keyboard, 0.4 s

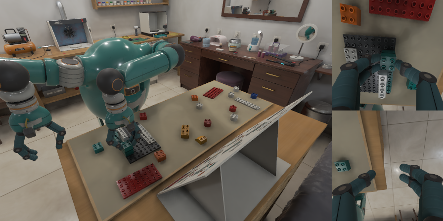R -374 380 364, -4 100 -2, -82 -5 -57, 48, tips 0 -33 145, 12 32 146, -12 32 146. L -147 422 427, 3 100 1, -81 3 -59, 25, tips 0 22 144, 12 -20 146, -12 -21 146. Base. Camera 1334, -1 56 83, 100 2 0

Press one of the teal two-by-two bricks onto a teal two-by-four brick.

L> f14 x15
